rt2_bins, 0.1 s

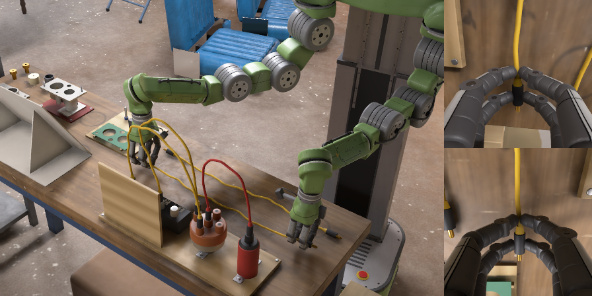R 557 -531 30, 2 3 -100, 99 -13 2, 0, tips 18 -6 147, 18 10 148, -18 14 146, -18 -10 145. L 655 15 30, 2 -3 -100, -100 9 -2, 0, tips 18 7 147, 18 -9 147, -18 -12 145, -18 12 145. Base. Camera 1788 330 1192, -72 -35 -60, -45 89 1

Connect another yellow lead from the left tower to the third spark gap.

0 130 130 143 143 115 118 255 128 128 128 128 128 128 128 128 128 128 128 128 129 126 143 113 116 142 255 128 128 128 128 128 128 128 128 128 128 128 128 128 128 128
